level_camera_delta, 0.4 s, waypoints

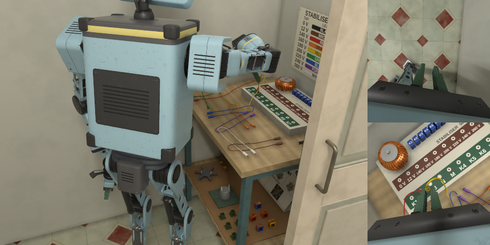R 367 724 1616, 47 88 -5, -10 0 -99, 10. L -409 1208 1302, -25 97 -7, -14 4 99, 20. Base. Camera 1682, -1 52 86, 100 2 0

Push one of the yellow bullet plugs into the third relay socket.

R521537495499480479490 L500500500 B500500500
